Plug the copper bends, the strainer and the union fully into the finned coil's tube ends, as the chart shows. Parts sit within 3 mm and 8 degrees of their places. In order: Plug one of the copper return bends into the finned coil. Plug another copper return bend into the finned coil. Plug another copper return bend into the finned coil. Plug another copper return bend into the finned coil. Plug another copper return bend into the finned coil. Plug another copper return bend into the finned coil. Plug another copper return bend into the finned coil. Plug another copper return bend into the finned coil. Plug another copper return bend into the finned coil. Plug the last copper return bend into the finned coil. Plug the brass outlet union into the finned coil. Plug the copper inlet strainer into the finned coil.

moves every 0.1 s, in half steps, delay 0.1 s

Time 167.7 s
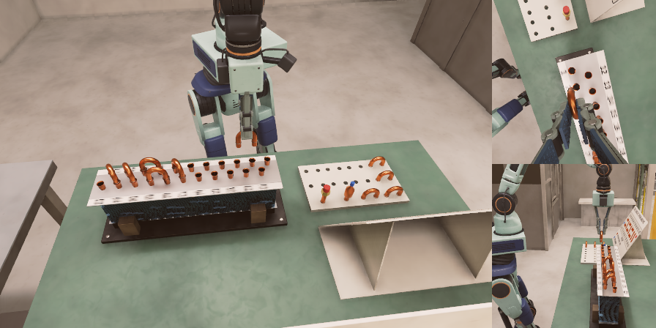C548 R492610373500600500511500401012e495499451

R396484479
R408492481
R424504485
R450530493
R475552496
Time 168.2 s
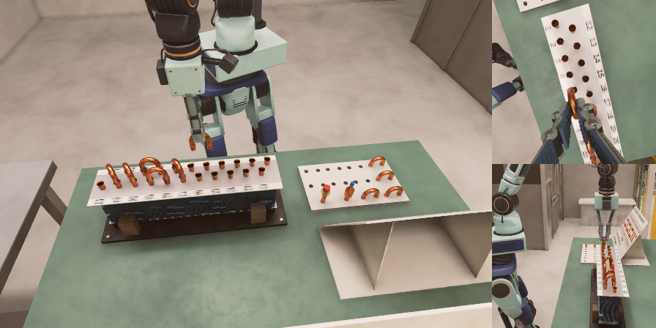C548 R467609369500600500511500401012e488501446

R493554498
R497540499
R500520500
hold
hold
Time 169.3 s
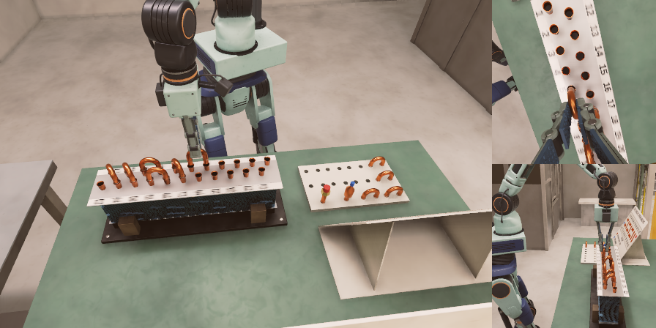C548 R465620368500600500511500401012e487505440

R500510500
R500512500
R500512500
R500510500
R500510500
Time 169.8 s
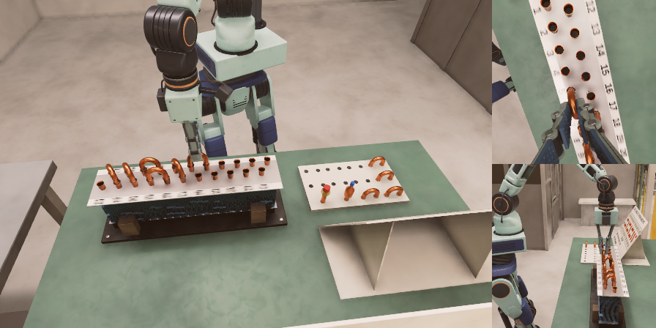C548 R465623368500600500511500401011e487506439

R500510500
R500508500
hold
R500506500
hold
hold
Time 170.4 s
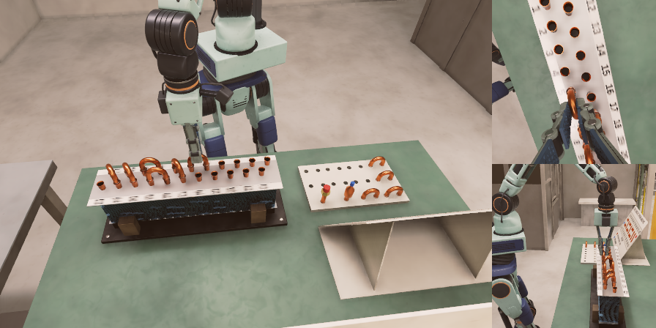C548 R465624368499600500511500401011e487506438

R500504500
R500502500501500497515
R500500500499500498509
R500500500500500500500
hold
R500498500
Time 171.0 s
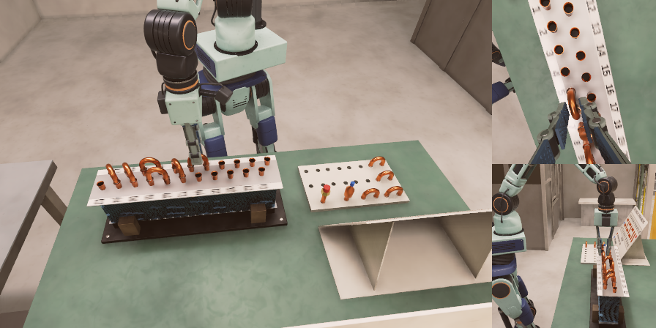C548 R465624368500600500511500401021e487506439

R500486500
R502470499
R509456501
R522454501500500500506
R546472502
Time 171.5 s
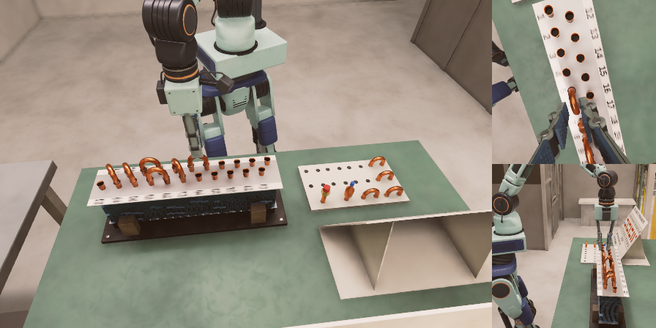C548 R466617368500600500511500401021e487504441

R572496503
R591512505
R602518505
R607522507
R605522506e530506500
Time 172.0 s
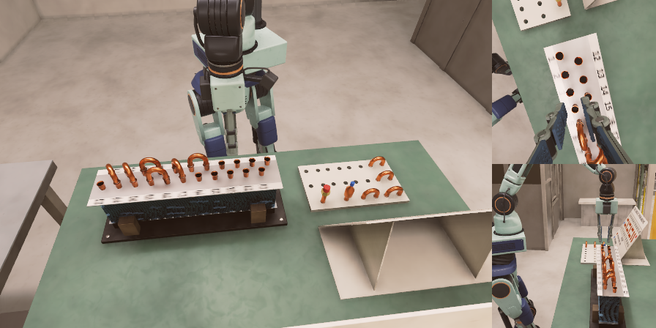C548 R489618369500600500511500401027e494502445

R606522505e532508495
R606522505e538510492
R609522507500500500500e542514493
R605524506
R604528504
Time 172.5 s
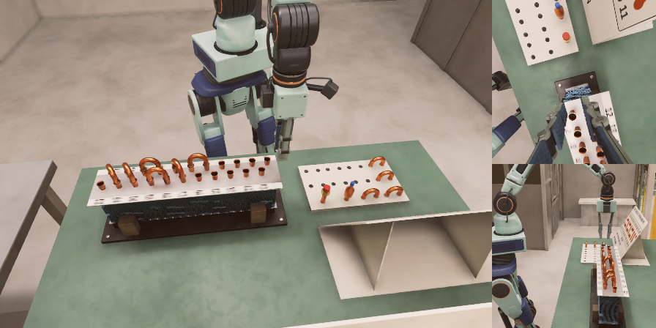C548 R519624371499600500511500401027e505505443

R602534505
R602540505
R598542504
R598542506
R600544506
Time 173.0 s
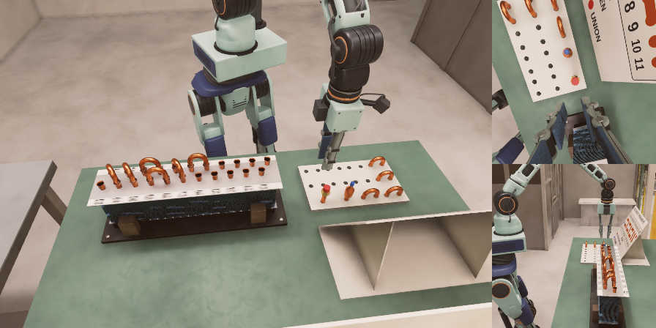C548 R549635372499600500511500401027e522515439

R600544506
R598544504
R598544504
R594548506
R576558504
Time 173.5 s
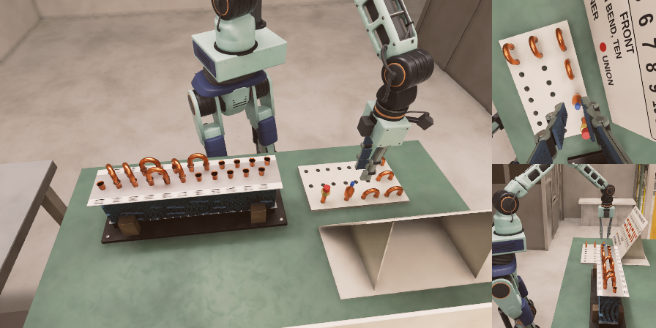C548 R574647374499600500511500401027e534526436

R554564501
R532556501
R515540499
R504518499
R500504500
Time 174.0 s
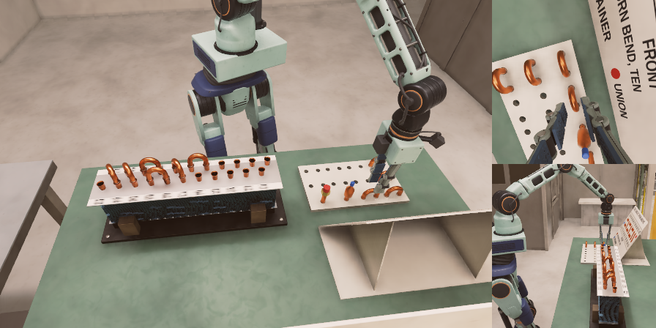C548 R585660374500600500511500401027e543540433

hold
R500500500
hold
R500506500
R498514501
R498520501
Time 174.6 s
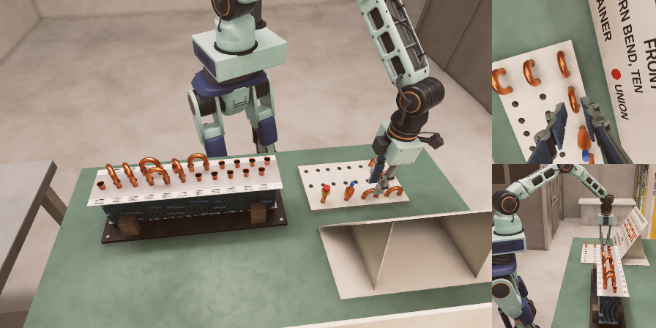C548 R585662374500600500511500401027e544541433

R498522501
R500520500
R500518500500500500484
R500512500
R500506500
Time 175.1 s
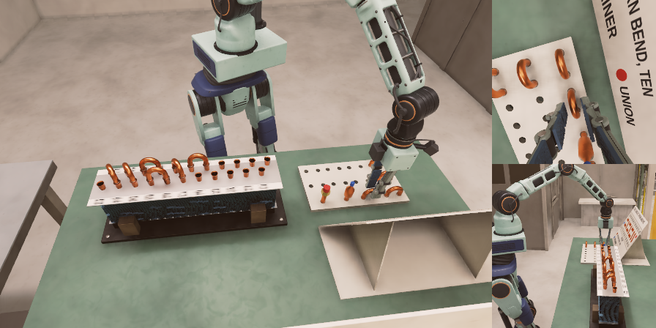C548 R585667375500600500511500401023e544543432

hold
R500502500500500500497
hold
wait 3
R500490500
R500476500
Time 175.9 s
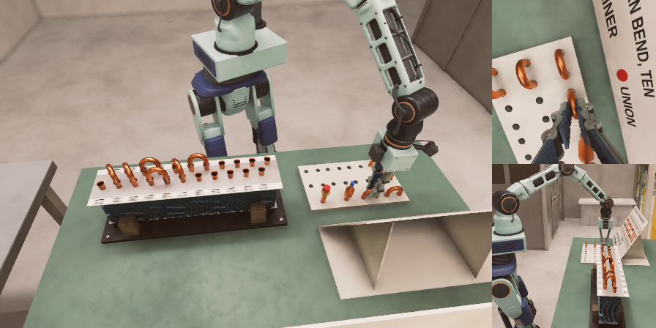C548 R585667374500600500511500401012e545544432

R499454498
R494438500
R485416499
R471404498e463438516
R453408494
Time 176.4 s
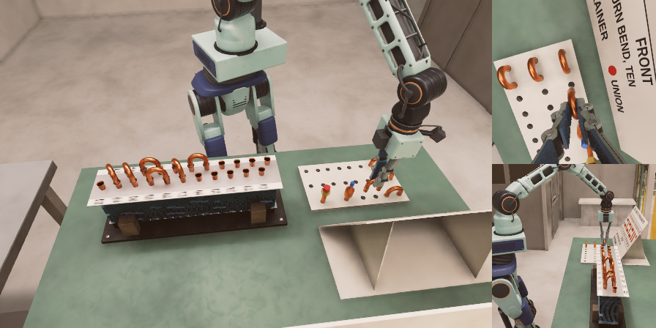C548 R583653374500600500511500401012e541535435

R435422492
R419438489
R406450488
R400456488
R400456488
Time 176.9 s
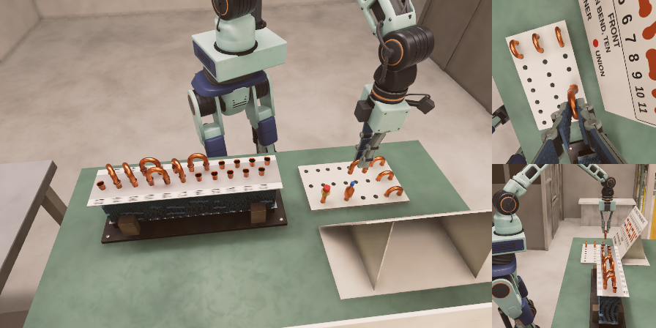C548 R564633372500600499511499401012e528518439

R401456487
R401456487
R399456486
R399456486
R397462487
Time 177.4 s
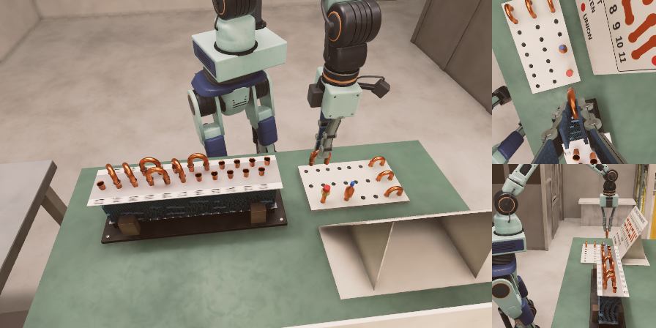C548 R536621369500600500511500401012e513508442

R394470486
R393476486
R394478486
R394478486500500500500
R393478486
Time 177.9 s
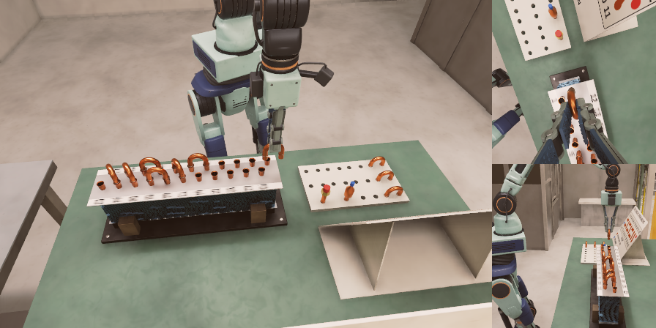C548 R507612365500600500511500401012e501504444

R394478486
R394480486
R406492488
R419506489
R449532493
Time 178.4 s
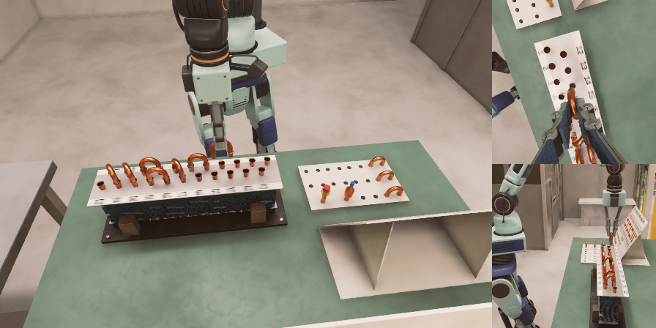C548 R479607361501600500511500401012e492504442

R473552495
R490552497
R498538501
R501520502
hold
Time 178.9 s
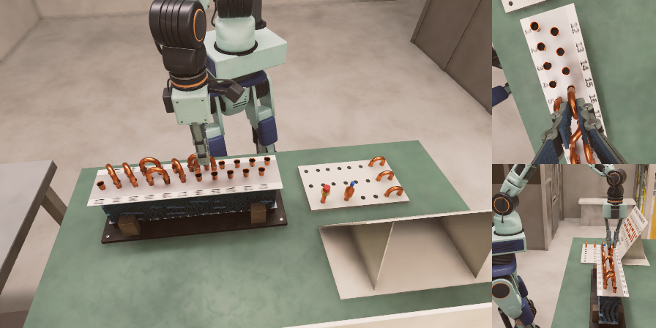C548 R471619361500600501511500401012e489508436

hold
hold
R500500500500500500494
R498504501500500500494
R499508503500500500494
R499510503
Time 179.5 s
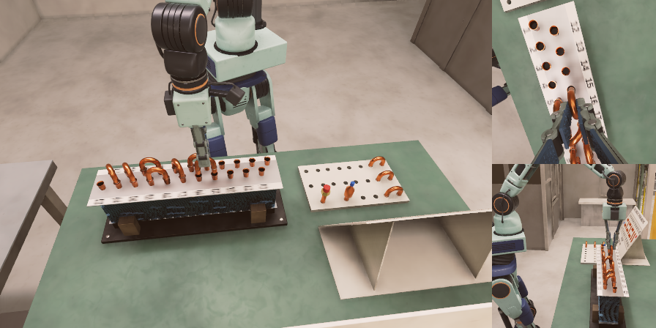C548 R471619360500600500511500401012e489508436

R498512501
R500512500
R500510500
R500510500
R500512500
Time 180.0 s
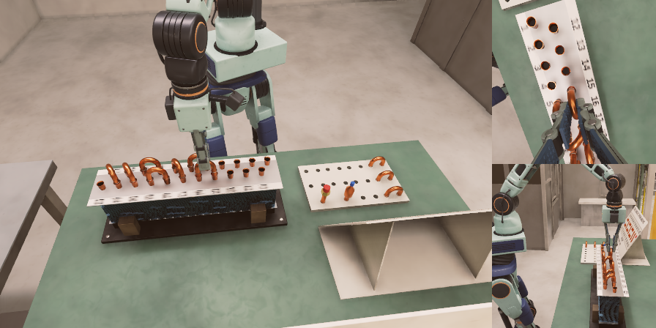C548 R471622361500600500511500401011e489509435

R500512500
R500510500
R500508500
hold
hold
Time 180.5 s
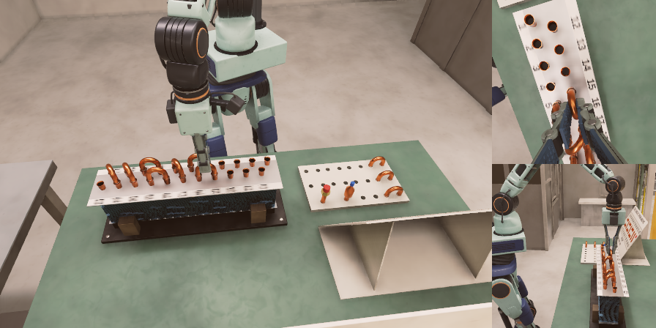C548 R471624361500600500511500401011e489510434

R500504500
R500502500500500500514
R500500500500500500509
hold
hold
R500498500
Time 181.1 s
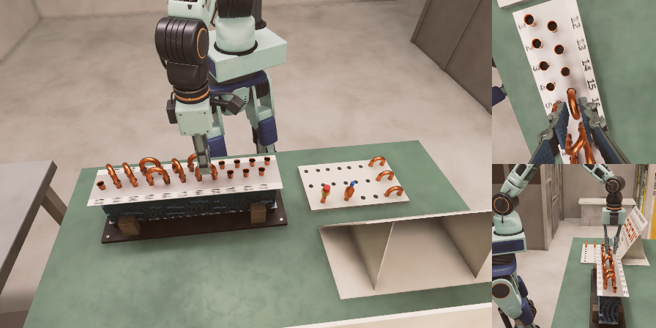C548 R471624361500600500511500401021e489510434

R500486500
R500470500e492488514
R508458504
R520456508500500500506
R544474516
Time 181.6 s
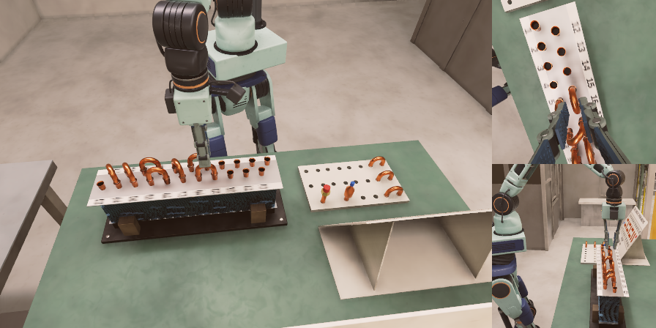C548 R472617361500600500511500401021e489507437

R567498524
R586516530
R595522533
R599524536
R599524536
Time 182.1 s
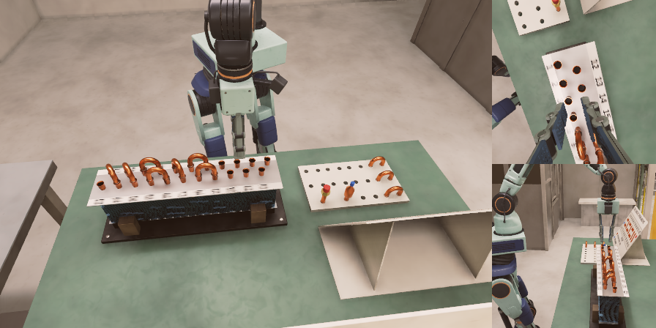C548 R496619370500600500511500401027e498503445

R599524536
R599524536
R599524536
R599526536
R599532536
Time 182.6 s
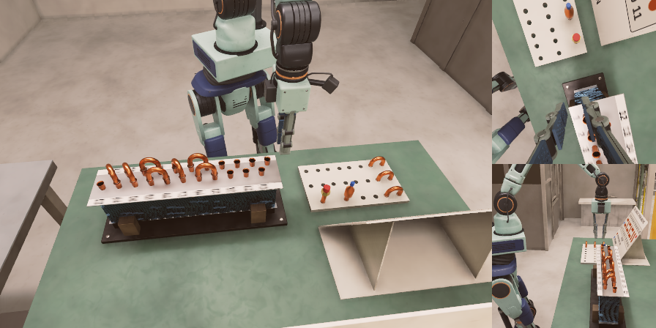C548 R520626378500600500511500401027e506503448

R598536534
R596538535
R595538533
R595538533
R594538534
